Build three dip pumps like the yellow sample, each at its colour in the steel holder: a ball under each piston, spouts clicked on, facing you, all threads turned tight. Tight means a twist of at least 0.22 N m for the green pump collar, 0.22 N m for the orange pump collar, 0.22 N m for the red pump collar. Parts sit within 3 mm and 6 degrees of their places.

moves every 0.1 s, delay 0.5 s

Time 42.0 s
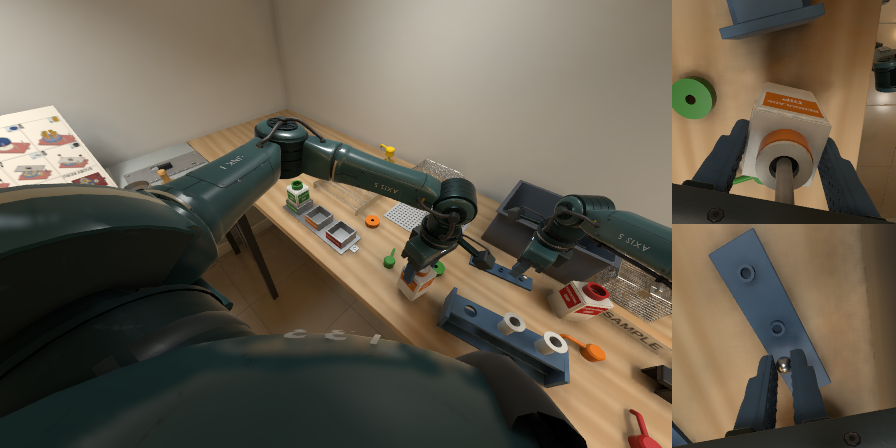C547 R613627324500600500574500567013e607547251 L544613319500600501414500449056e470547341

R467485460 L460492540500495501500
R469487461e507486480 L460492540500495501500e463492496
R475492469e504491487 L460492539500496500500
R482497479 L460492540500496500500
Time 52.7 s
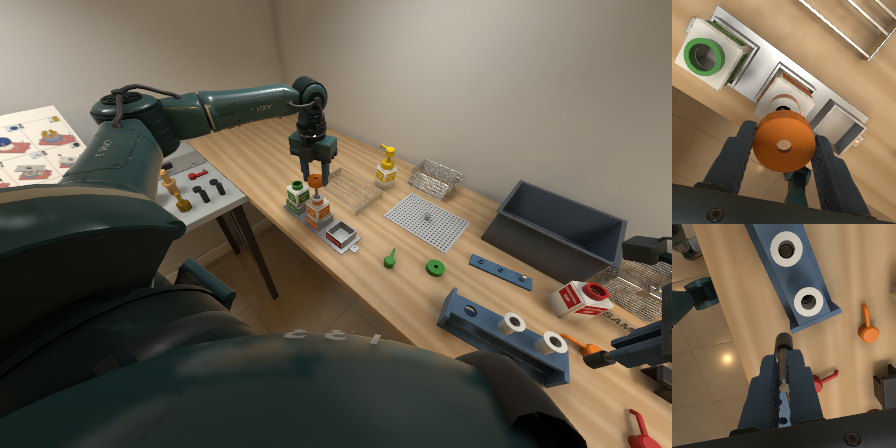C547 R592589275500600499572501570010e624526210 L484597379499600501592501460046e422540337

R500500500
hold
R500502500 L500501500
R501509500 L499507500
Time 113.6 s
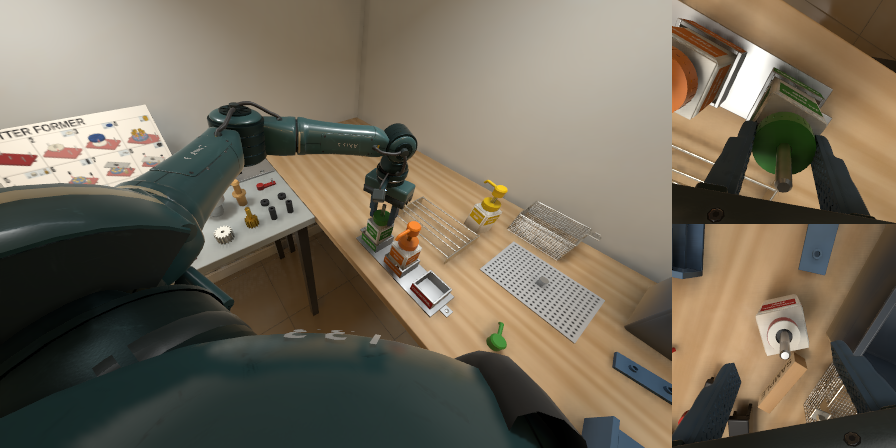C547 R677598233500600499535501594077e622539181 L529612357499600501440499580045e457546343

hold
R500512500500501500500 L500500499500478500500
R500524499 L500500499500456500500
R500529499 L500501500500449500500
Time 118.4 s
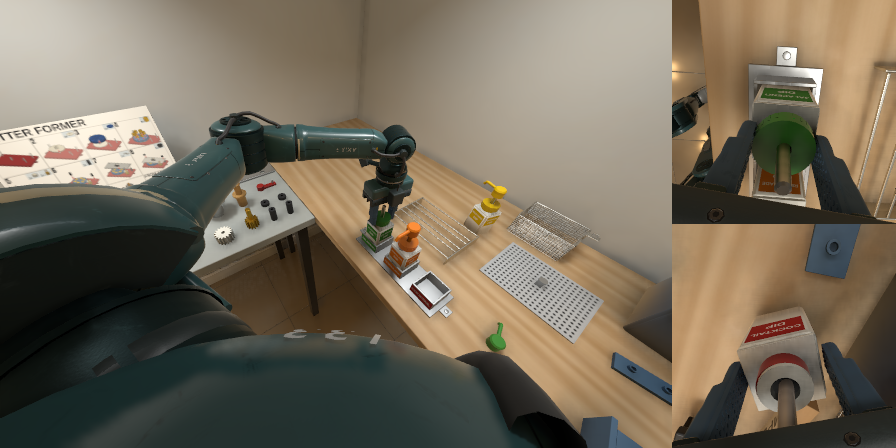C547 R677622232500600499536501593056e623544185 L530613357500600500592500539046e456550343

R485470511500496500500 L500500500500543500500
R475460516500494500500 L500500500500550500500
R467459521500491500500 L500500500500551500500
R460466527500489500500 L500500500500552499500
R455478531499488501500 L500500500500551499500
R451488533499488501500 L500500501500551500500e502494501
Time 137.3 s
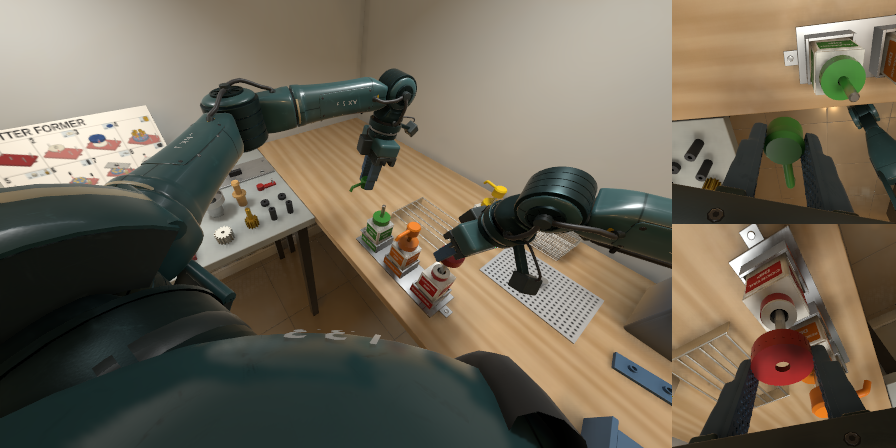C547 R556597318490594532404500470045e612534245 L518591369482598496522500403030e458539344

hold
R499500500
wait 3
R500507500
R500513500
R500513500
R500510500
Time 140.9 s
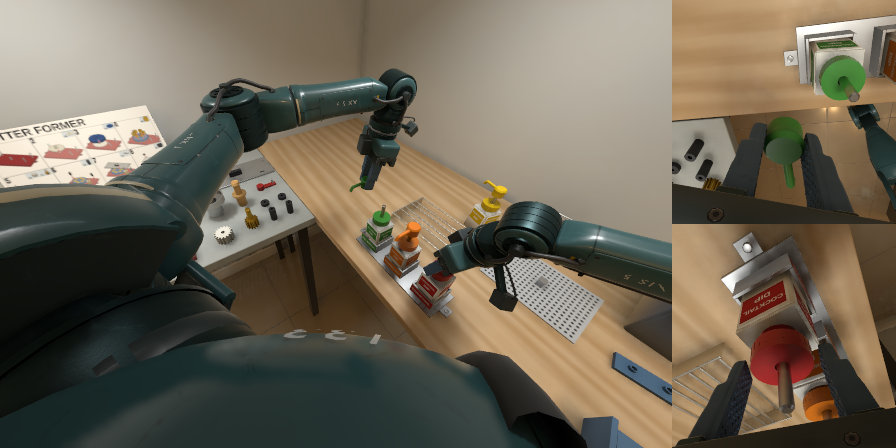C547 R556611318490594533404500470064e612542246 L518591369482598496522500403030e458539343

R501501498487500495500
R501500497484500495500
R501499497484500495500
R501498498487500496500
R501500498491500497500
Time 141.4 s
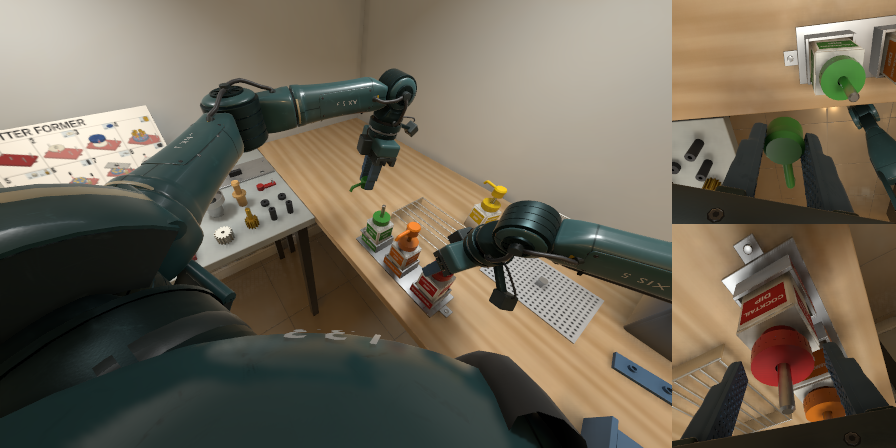C547 R556611317491596528404499470064e610541248 L518591369482598496522500403030e457539344

R500502499495500498500
R500502500498500499500
hold
hold
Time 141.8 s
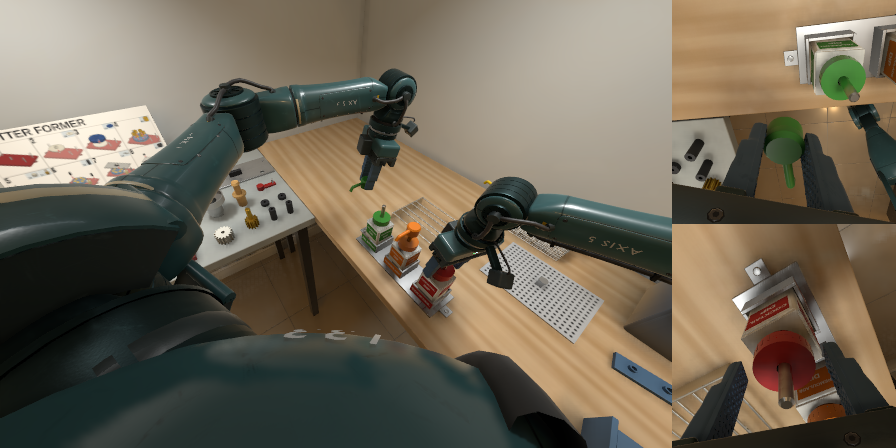C547 R556611316498600506404500471064e603539256 L518591369482598496522500403030e458539343

R500500500500500500478
hold
hold
hold
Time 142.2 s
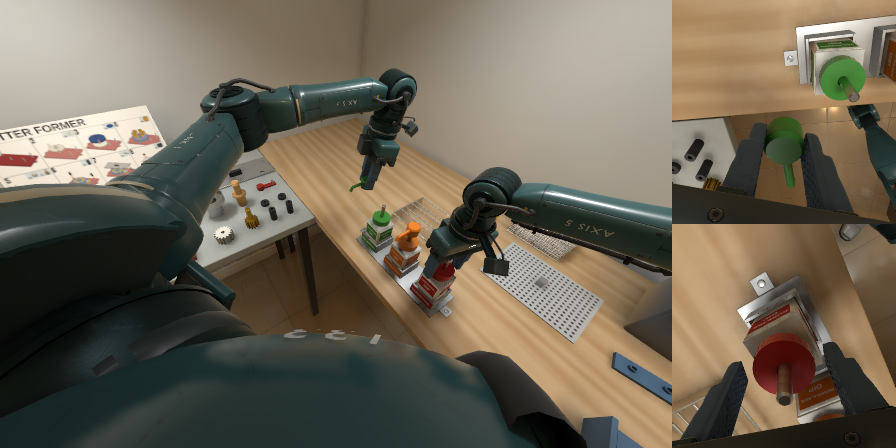C547 R557611316500600499404500471064e601539258 L518591369482598496522500403030e458539343

hold
hold
hold
hold
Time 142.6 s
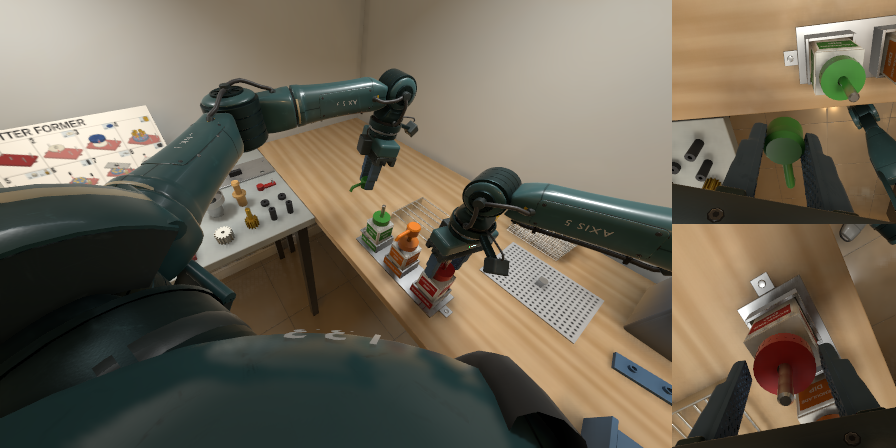C547 R557611316500600499404500471048e601539258 L518591369482598496522500403030e458539343

R500501500
R500502500500504500500
R500503500500522500500
R500503500500542500500
R500503500500551500500
R500503500500554500500
R500503500500554500500
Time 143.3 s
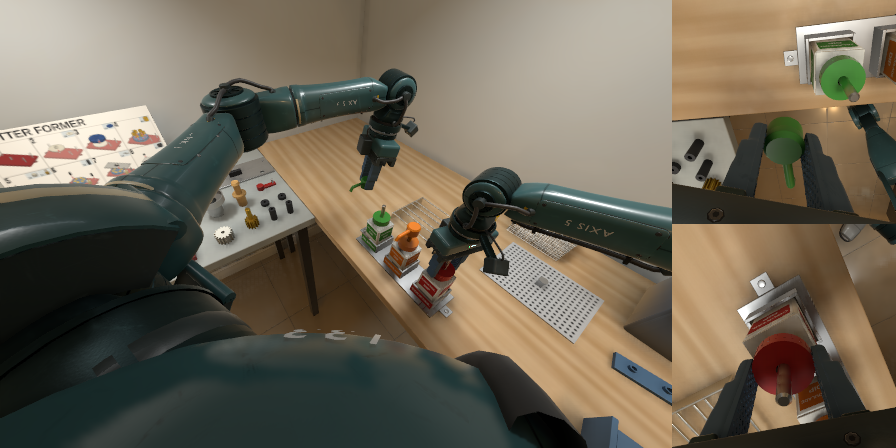C547 R557611316500600499404500471045e601539258 L518591369482598496522500403030e458539344

R500503500500553500500
R500503500500554500500e500499500
R500503500500554500500
R499503500500553500500
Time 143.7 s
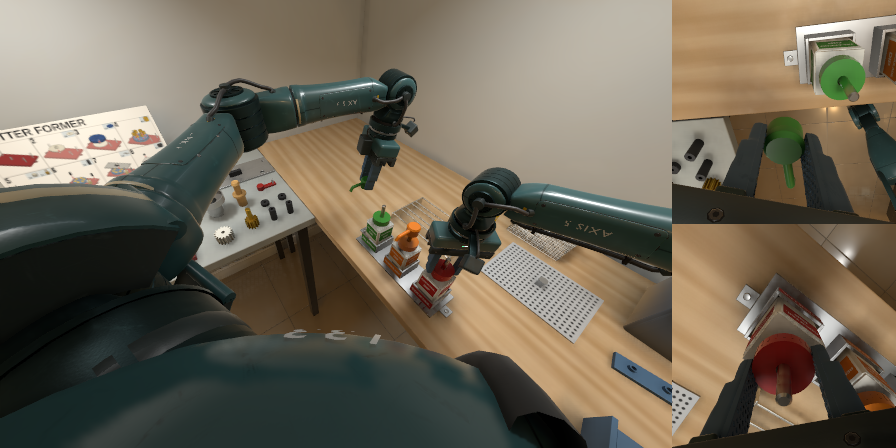C547 R557612316500600499405501532045e601539258 L518591369482598496522500403030e458539344

R499503501500553500500
R499503501500554500500
R499503501500554500500e499498501 Le500501500
R500503501500553500500
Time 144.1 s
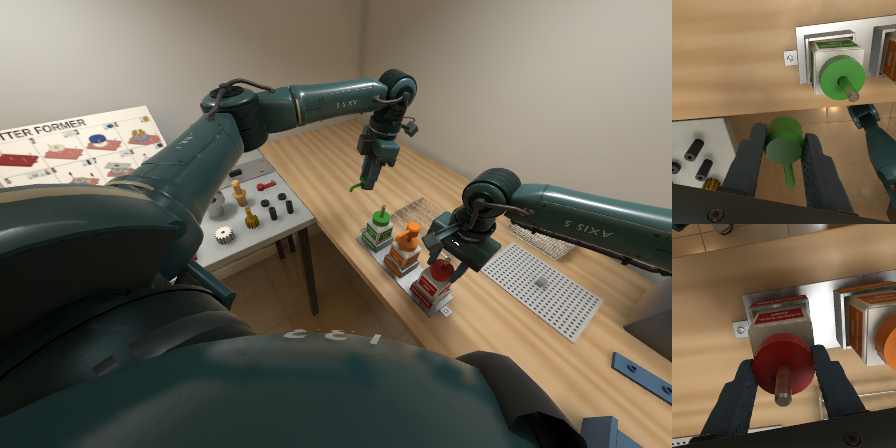C547 R557612316500600499457501590045e601539258 L518591369482598496522500403030e458540344

R500503501500554499500
R500503501501554499500
R500503501501553500500
R500503501500554500500
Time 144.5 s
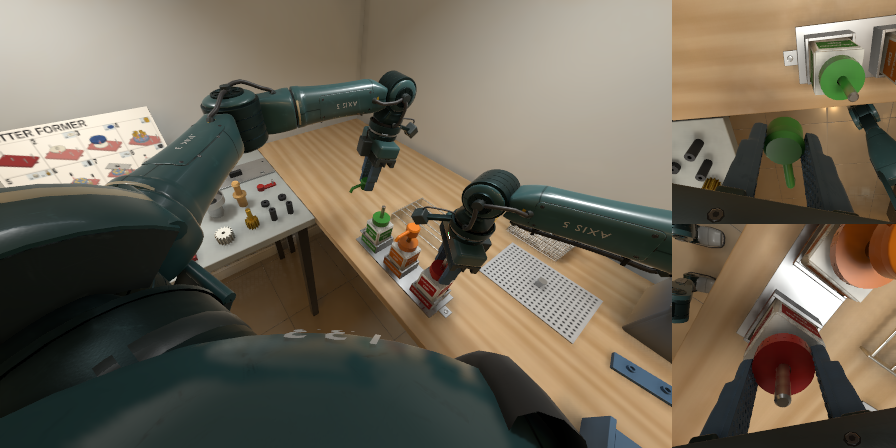C547 R557612316500600499535501594045e601539258 L518591369482598496522500403030e458540344

R500503502500554500500
R500503502500554499500e499497500
R501503501500554499500
R501503501500554500500
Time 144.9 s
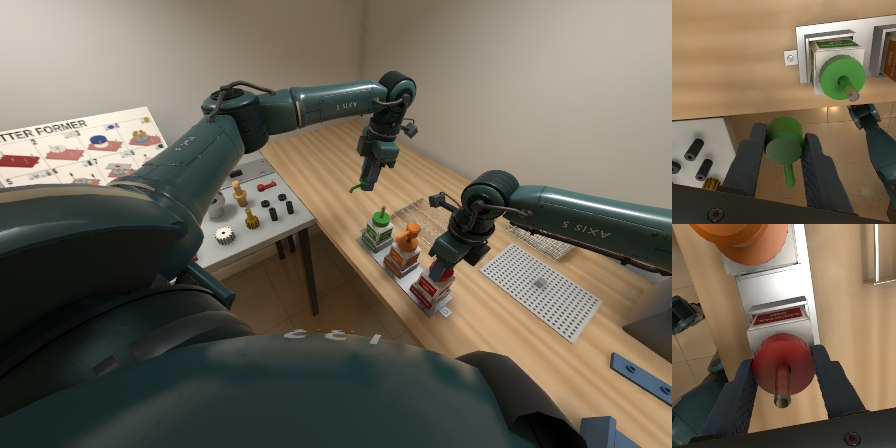C547 R557613316500600499592500540045e601539258 L518592369482598496522500403030e458540344

R501503501500554500500
R501503501500553499500
R501503501500554499500
R501503501500554500500
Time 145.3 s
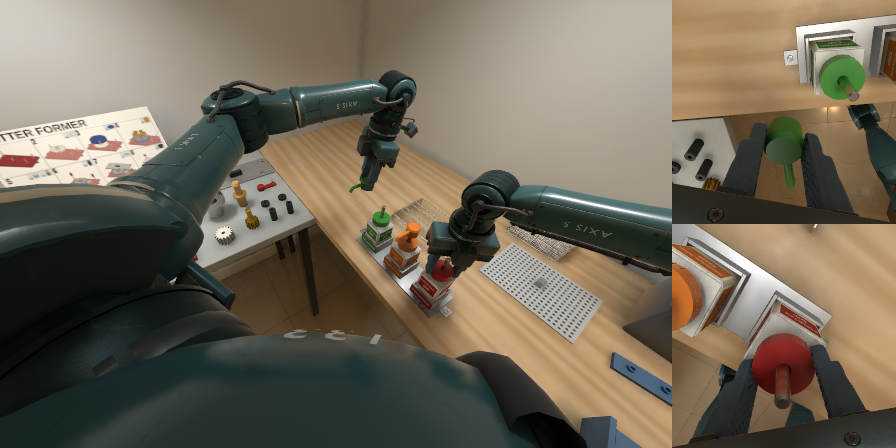C547 R557611316500600499592500462045e601536259 L518590369482598496522500403030e458540344

R501503501500554500500
R501503501500554499500
R501503501500550500512
R501503500500531500500
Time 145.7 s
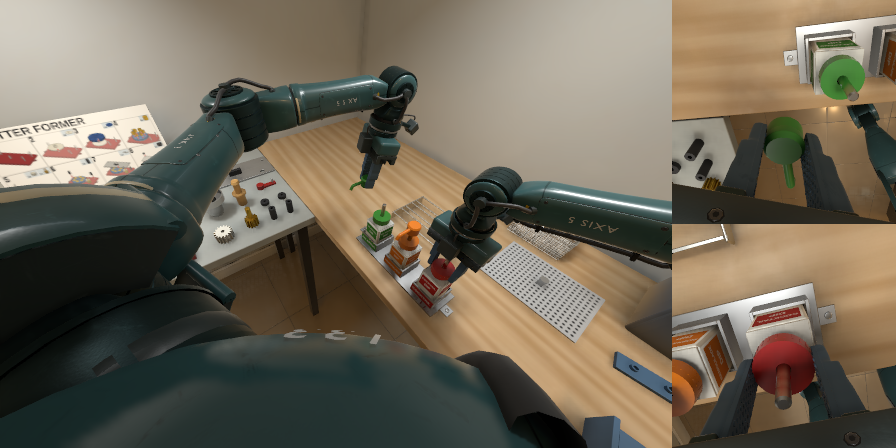C547 R556611316500600499537499407045e601536259 L518590369482598496522500403030e458539344

R501503500500511500500
R500500500500502500500
hold
hold
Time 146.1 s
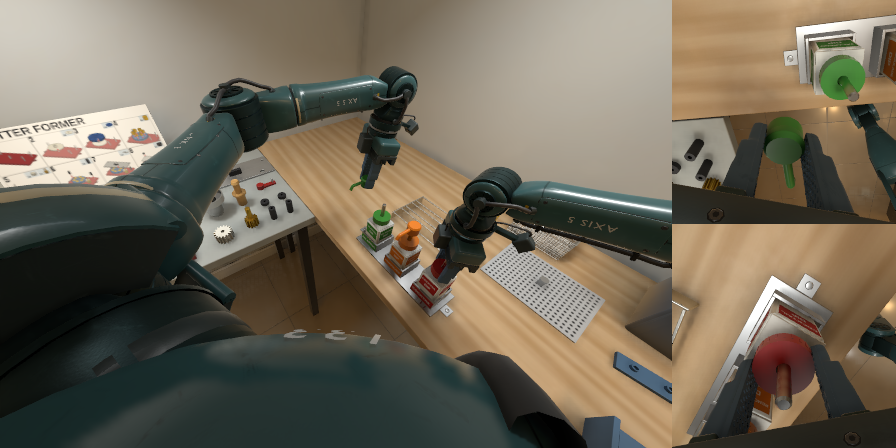C547 R556611316500600499459499409045e601535258 L518590369482598496522500403030e458539344

hold
R500500501500477500500
R500500500500454500500e499498501
R499501500500446500500
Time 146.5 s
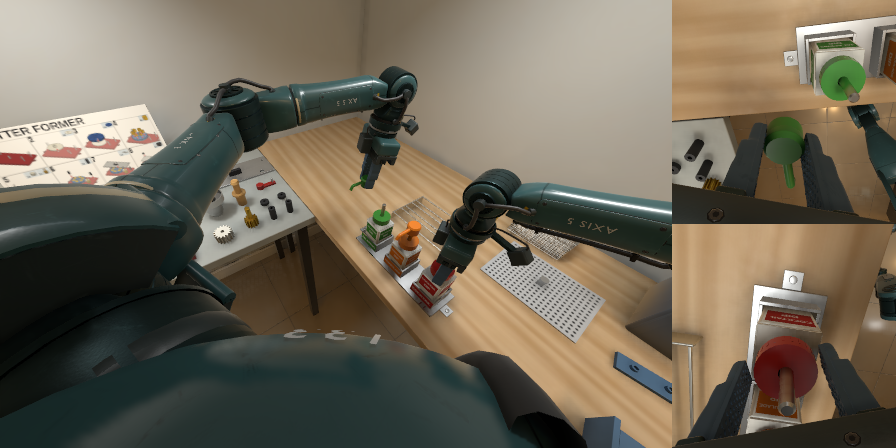C547 R557612316500600499443499418057e601536258 L518590369482598496522500403030e458539343

R499500500500446500500
R500500500500446500500
R501500500500445500500
R500501500500445500500
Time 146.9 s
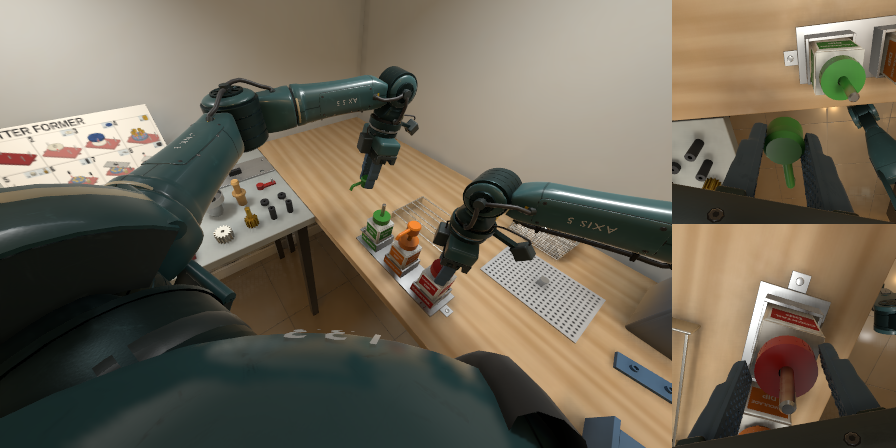C547 R557612316500600499473499404057e601536258 L518590369482598496522500403030e458539343

R500500500500445500500
R500500500500446500500
R500500500500446501500
R500500500500445501500e500498500
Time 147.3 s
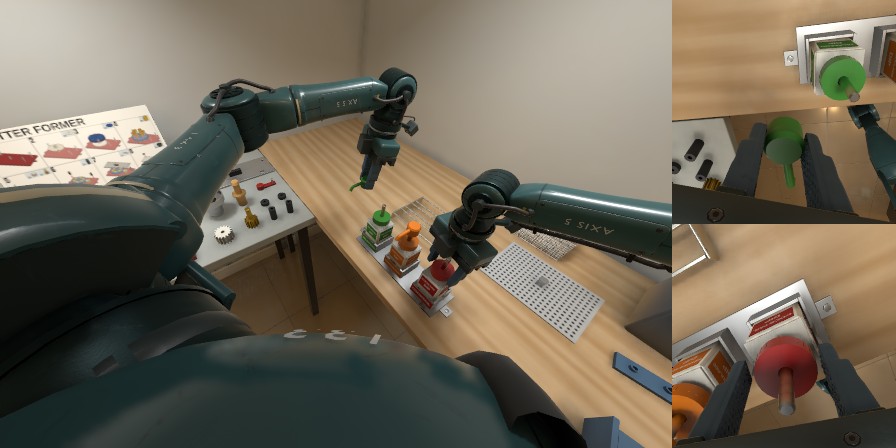C547 R557612316500600499553499415057e601537258 L518590369482598496522500403030e458540343

R500500500500445500500
R500500500500445500500
R500500500500445500500
R501500500500446500500
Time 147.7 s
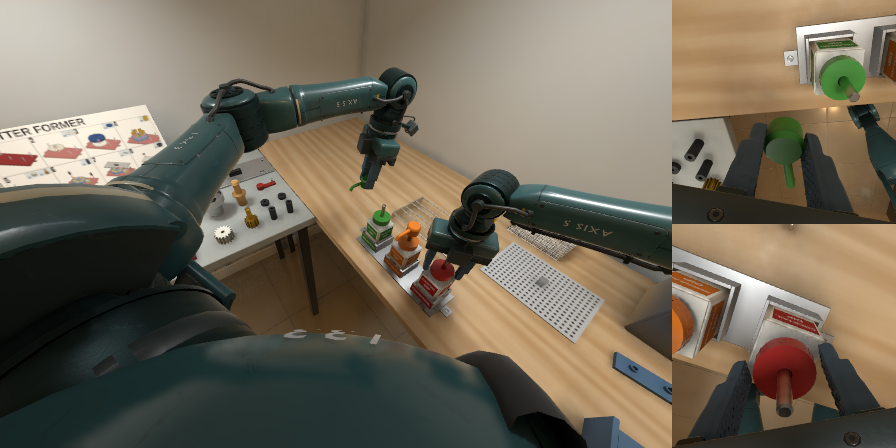C547 R557612316500600499598500481057e601538258 L518590369482598496522500403030e458540343

R500500500500446500500
R500500500500446500500
R500500500500445501500
R500500500500445501500
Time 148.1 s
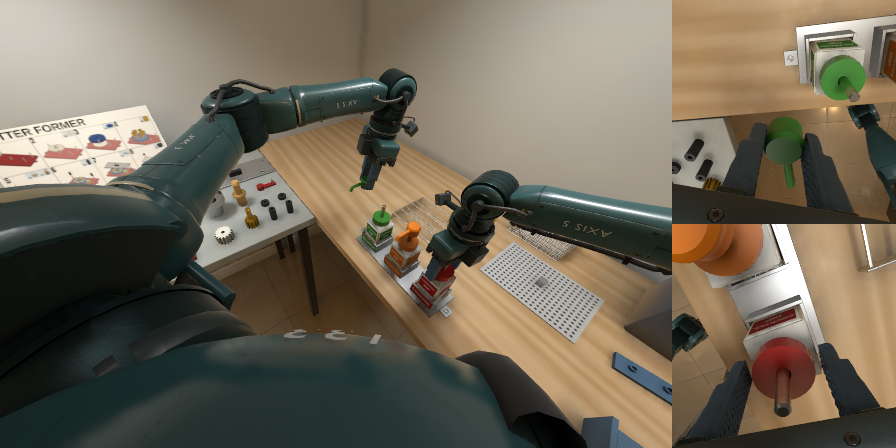C547 R557613316500600499580500560057e601538258 L518591369482598496522500403030e458540343

R500500500500446500500e498498502
R500500500500446500500
R500500500500445500500
R500500500500445500500
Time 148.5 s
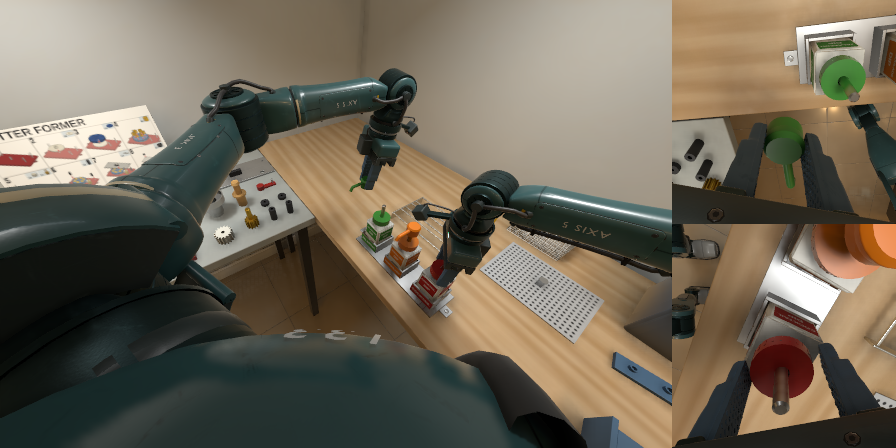C547 R557613316500600499510501600057e601539258 L518591369482598496522500403030e458540343

R500500500500445500500
R500500500500446500500
R500500500500446500500
R500500500500445500500
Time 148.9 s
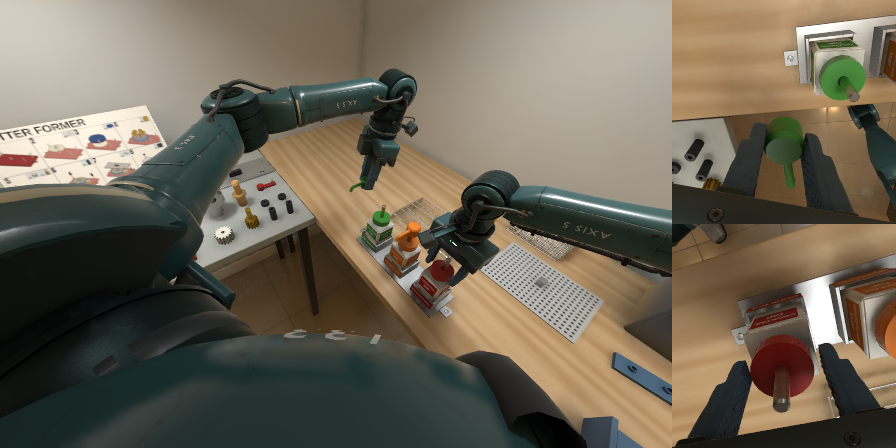C547 R557613316500600499433501575057e601539258 L518591369482598496522500403030e458540343

R500500500500449500500
R500500500500468500500
hold
hold
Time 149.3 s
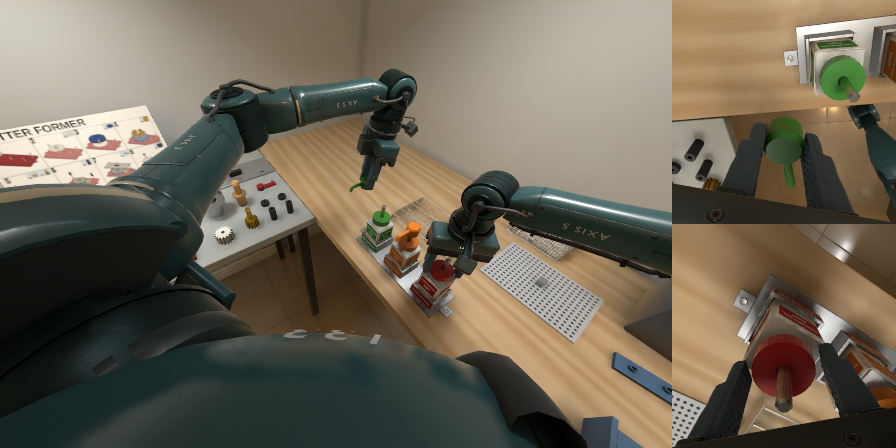C547 R557613316500600499400500502057e601540258 L518591369482598496522500403030e458540343

R500500500500500500482
hold
hold
hold
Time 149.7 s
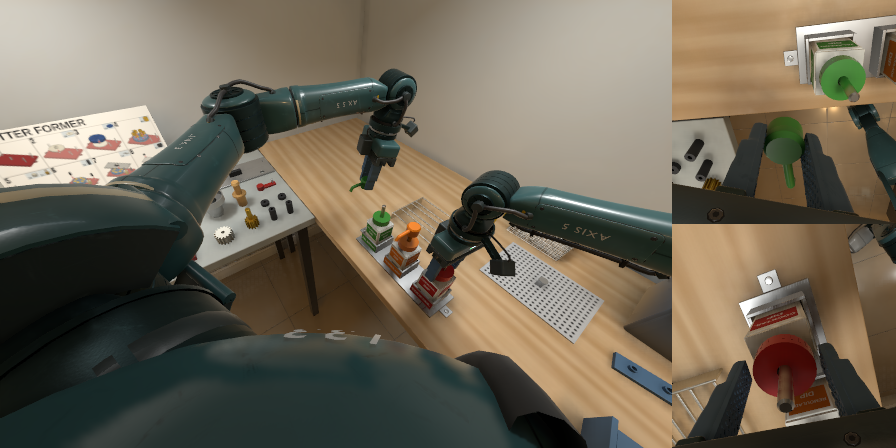C547 R557613316500600499411500454057e601540258 L518591369482598496522500403030e458540343

hold
hold
R500500500500523500500e500497501
R500501500500546500500
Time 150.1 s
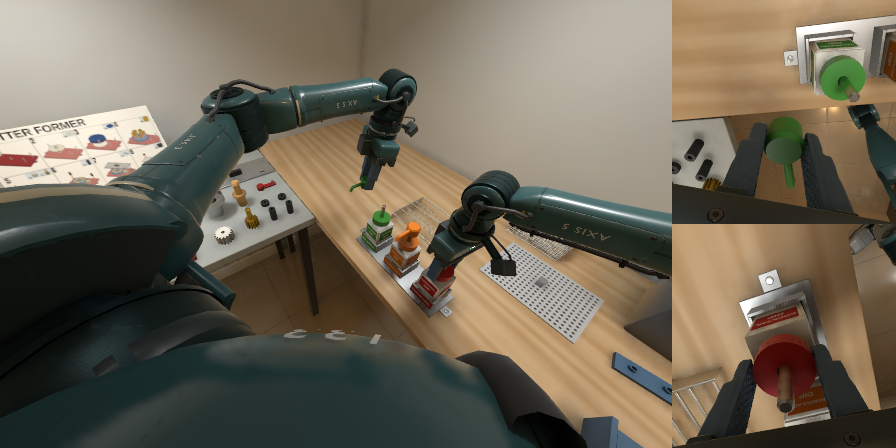C547 R557613316500600499411500454046e601540258 L518591369482598496522500403030e458540343

R500501500500554500500
R500501500500555500500
R500500500500555500500
R500500500500555500500e500498501
R500500500500555500500
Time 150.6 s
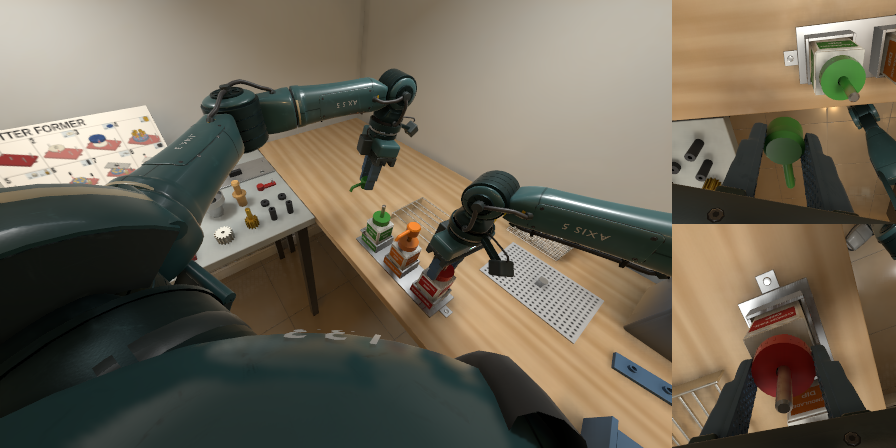C547 R557613316500600499403500476046e601540258 L518591369482598496522500403030e458540343

R500500500500555500500
R500500501500555500500
R500501501501555500500
R500501501501554500500e500497500 Le500500501
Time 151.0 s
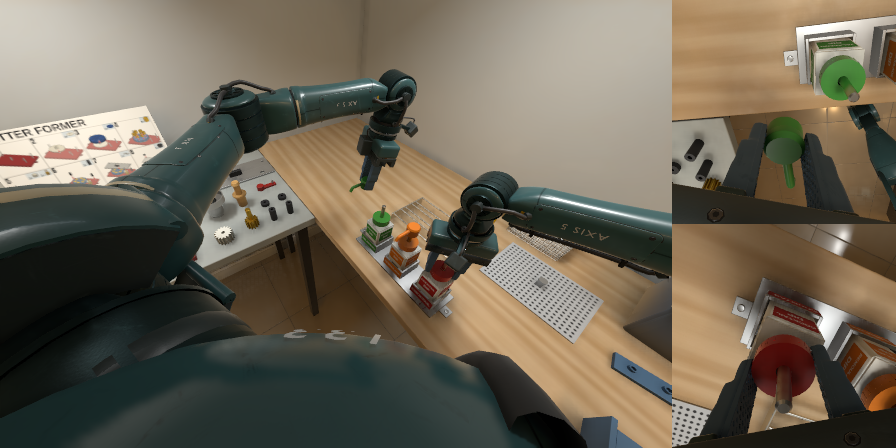C547 R557613316500600499417501555046e601540258 L518591369482598496522500403030e458540343

R500501501501555500500
R500501501501555500500
R500501501501555500500
R500501501500554500500
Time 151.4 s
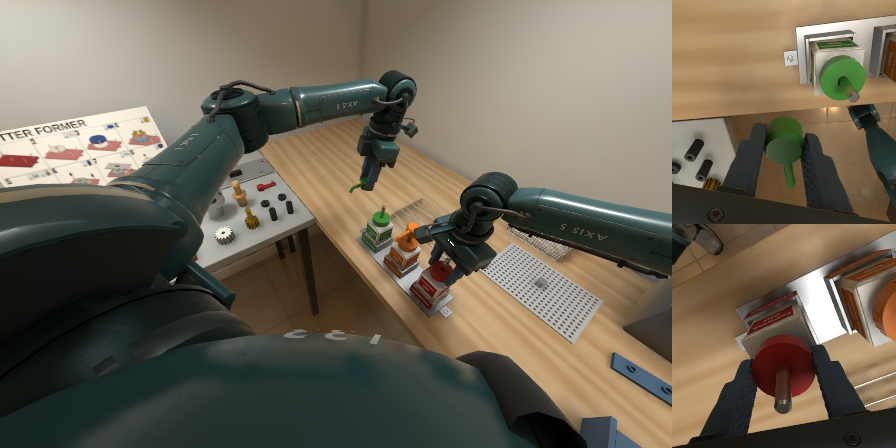C547 R557614316500600498485502599046e601540258 L518591369482598496522500403030e458540344

R500501501500554499500
R500501501500554499500
R500501501501555499500
R500501501501555499500e499496500 Le500500501
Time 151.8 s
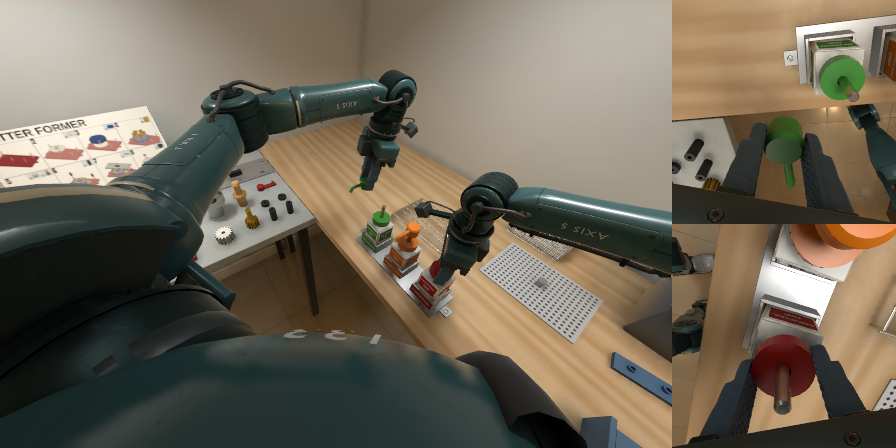C547 R557614316500600499562501578046e601539258 L518591369482598496522500403030e458540344

R501501501500555500500
R501501501500555500500
R501501501500555499500
R501501501500555499500
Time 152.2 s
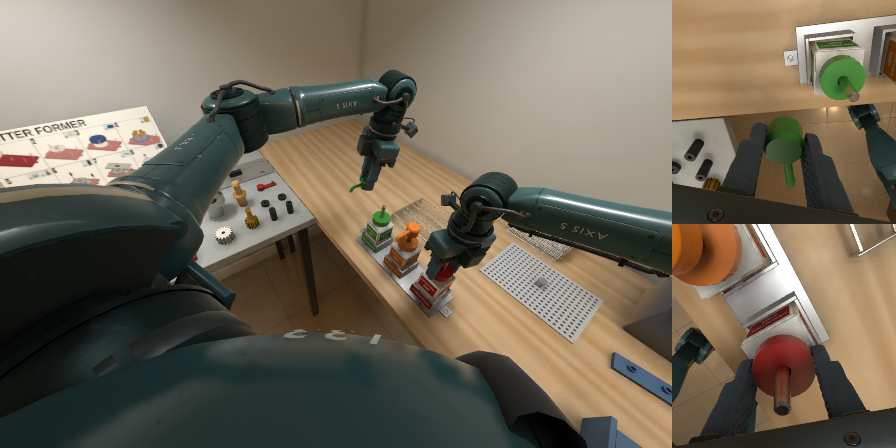C547 R557614316500600498600500507046e601539258 L518591369482598496522500403030e458540344

R501501501500555499500
R501501501500554499500
R501501500500554499500
R501501500500554499500
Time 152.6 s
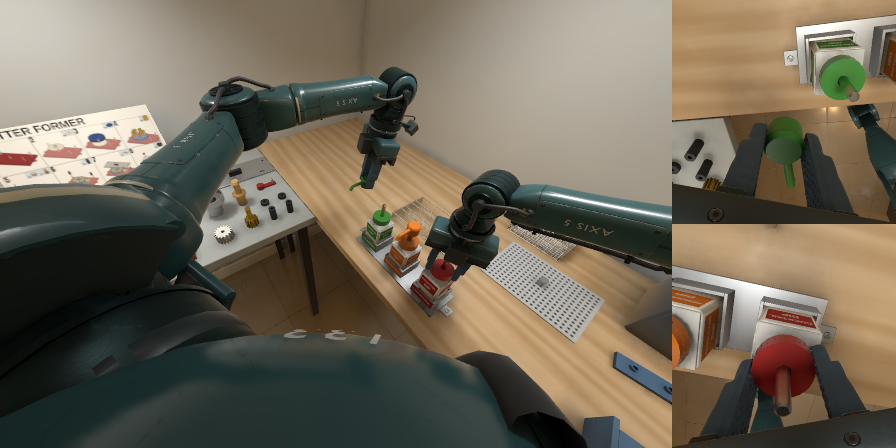C547 R556613316500600499573499431046e601537259 L518590369482598496522500403030e458539344

R501501500500551500512
R501501500500532500500
hold
hold
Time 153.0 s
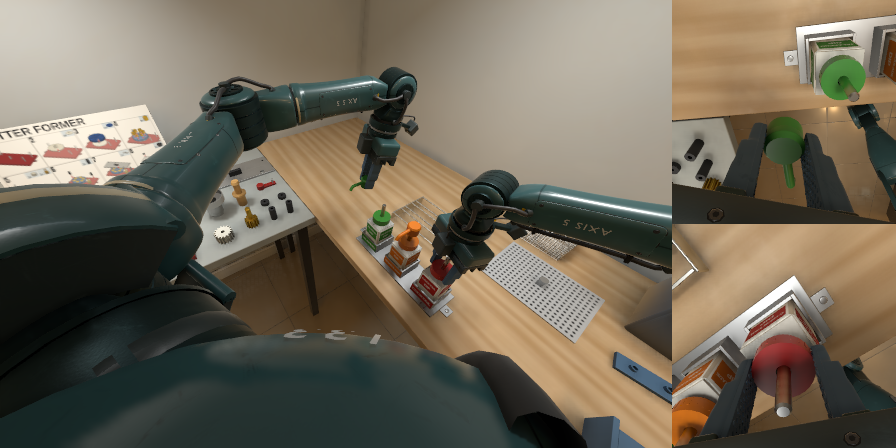C547 R556613316500600499498499400046e601537259 L518590369482598496522500403030e458539344

R499500500500500500500
hold
R500500500
hold
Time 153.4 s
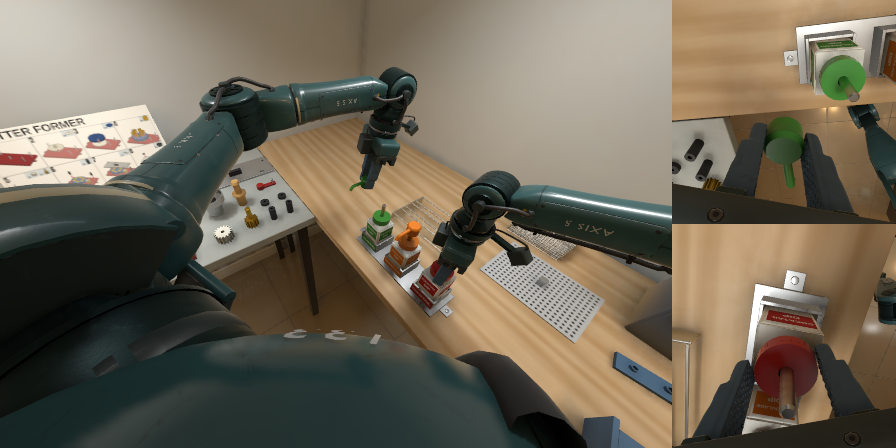C547 R557613316500600499443499418058e601537258 L518590369482598496522500403030e457539343

hold
R500500500500478500500e499498501
R500500500500456500500
R500500500500448500500
R500500500500448500500
R500500500500448500500
R500500500500448500500
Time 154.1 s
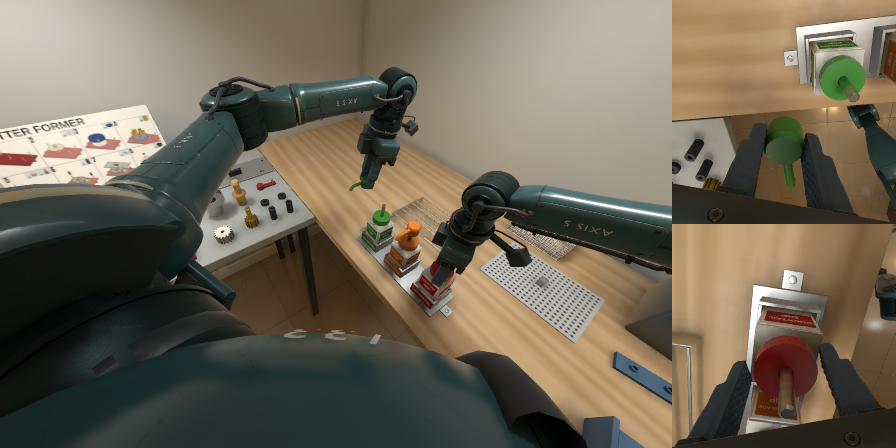C547 R557613316500600499446499416058e601537258 L518590369482598496522500403030e458539343

R500500500500448500500
R500500500500447501500e500499500
R500500500500447501500
R500500500500448500500
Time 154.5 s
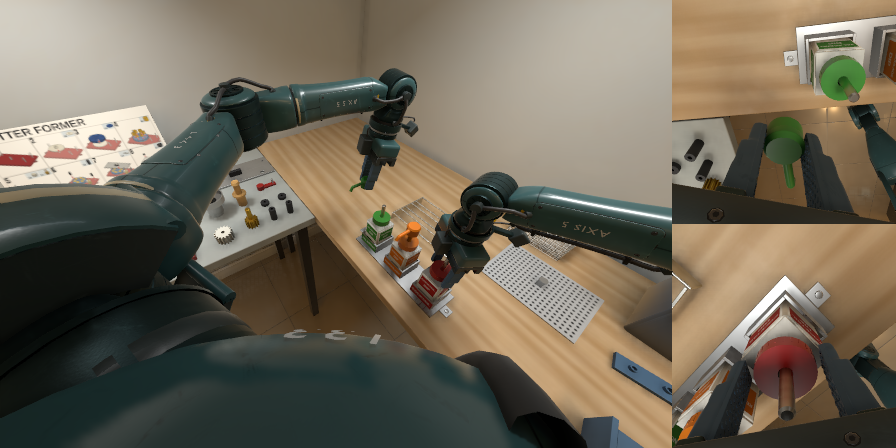C547 R557613316500600499521499402058e601538259 L518591369482598496522500403030e458539343

R500500500500448500500
R500500500500447500500
R500500500500448500500
R500500500500448501500
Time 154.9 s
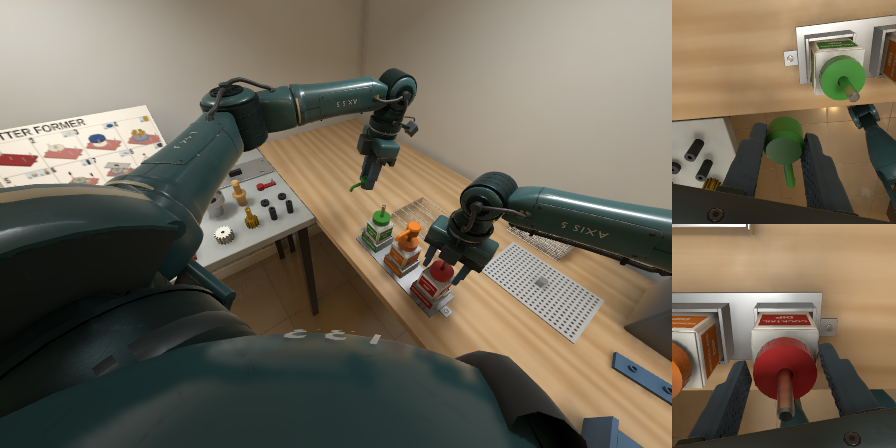C547 R557614316500600499584500446058e601538258 L518591369482598496522500403030e458539343

R500500500500447501500
R500500500500451500500
R500500500500470500500
hold
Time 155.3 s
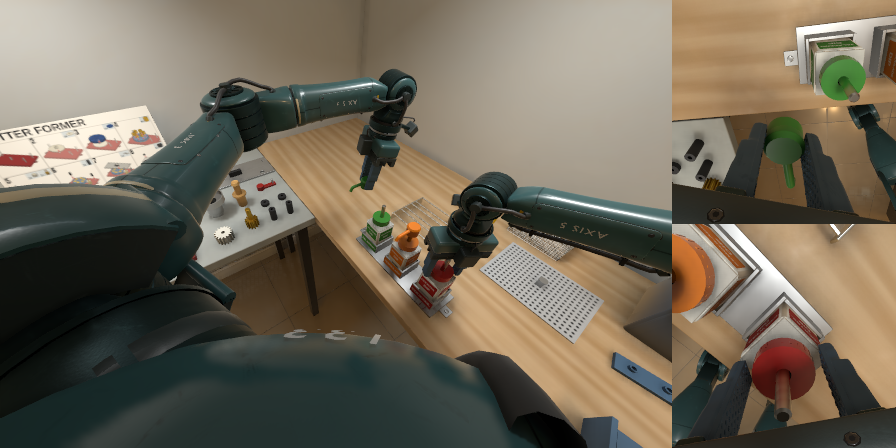C547 R557614316501600499597500523058e601539258 L518591369482598496522500403030e458539343

R500500500500499500500
R500500500500500500482
hold
hold
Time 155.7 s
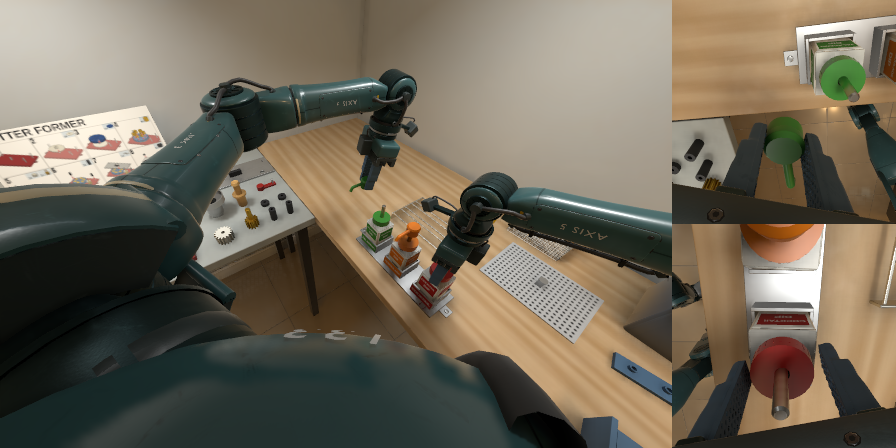C547 R557614316500600499557501582058e601540258 L518591369482598496522500403030e457539343

hold
hold
R500500501500500500493
R500500501500500500504
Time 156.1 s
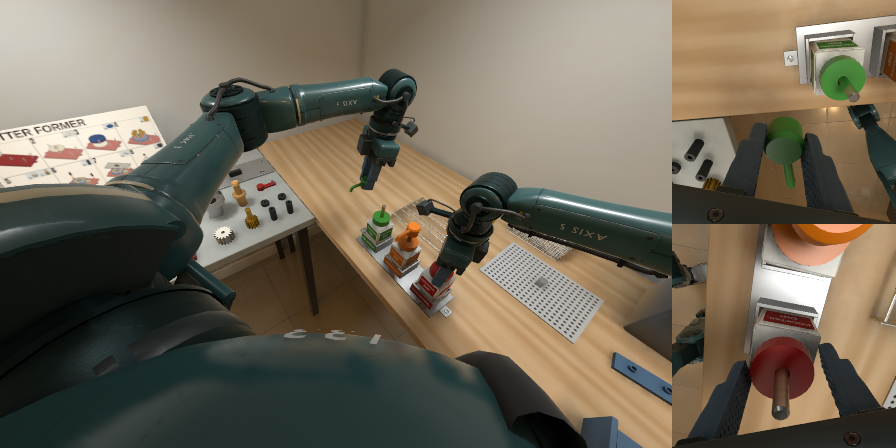C547 R557614316500600499554501584051e601540258 L518591369482598496522500403030e458539343

hold
R500500500
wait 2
R500500500501521500500e499496501
R500500500501543500500
R500500501500550500500
R500500501500550500500
R500500501500550500500
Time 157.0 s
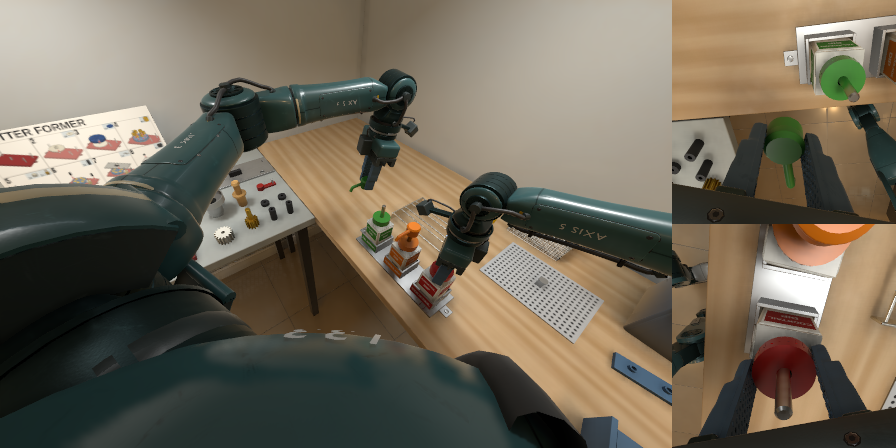C547 R557614316500600499554501584046e601540258 L518591369482598496522500403030e458539343

R500500500501551500500
R500500500501551499500
R500499501500550499500e499496501 Le500500499
R500499501500550500500
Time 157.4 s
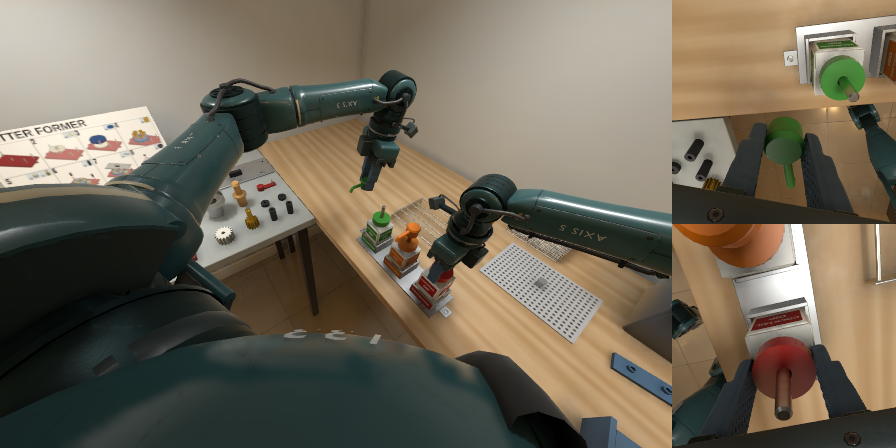C547 R557614316500600499592501539046e601540258 L518591369482598496522500403030e458539344

R500500501501551500500
R500500500500552500500
R499500500500552500500
R498500500500552500500
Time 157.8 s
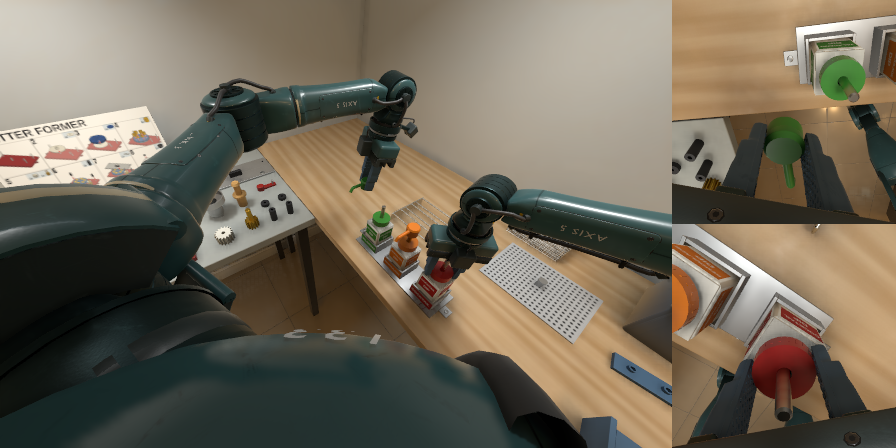C547 R556614316500600499593499464046e601539259 L518591369482598496522500403030e457539344

R498500501500550500500e499496500
R498500501500531501500
R499500502
R500500502501504500500
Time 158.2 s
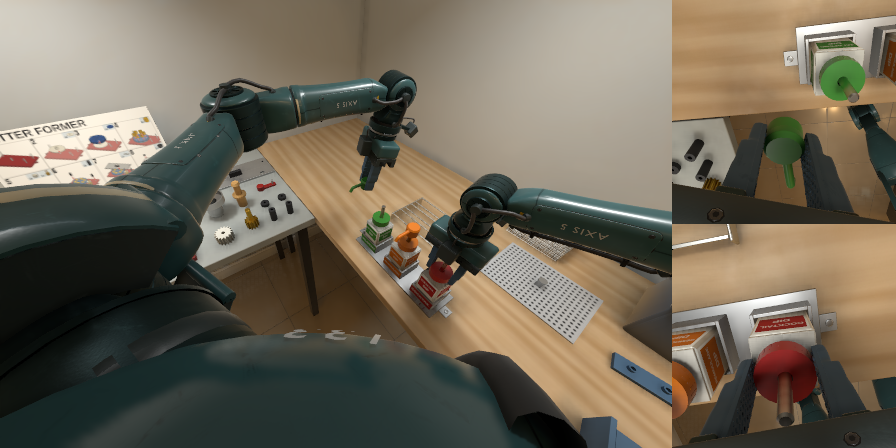C547 R557614316500600499544499410047e601539258 L518591369482598496522500403030e457539344

hold
hold
R500500500500500500500
hold
